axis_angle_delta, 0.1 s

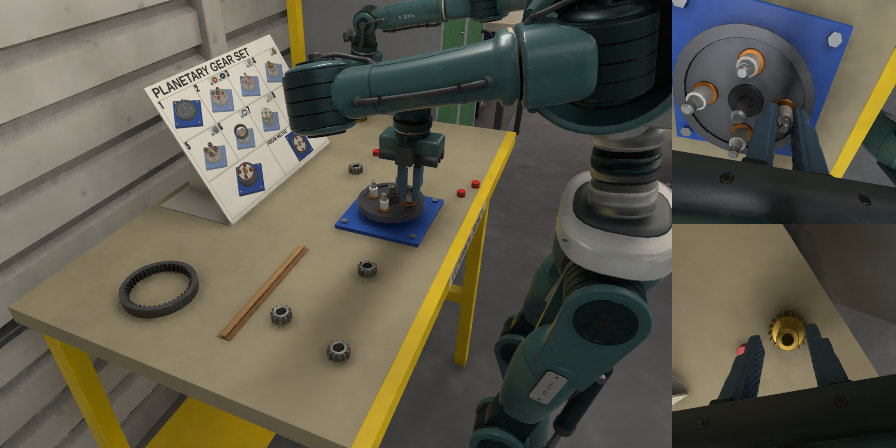R 628 -433 72, 20 -8 -98, -39 -92 0, 40. L 323 4 62, 0 0 -100, -100 0 0, 15. Base. Camera 58 828 563, 39 -74 -55, -90 -44 -4

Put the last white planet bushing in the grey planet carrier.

right position: 0.0 0.0 0.0
left position: 0.0 0.0 -0.4; gripper: 0.8
base: 0.0 0.0 0.0
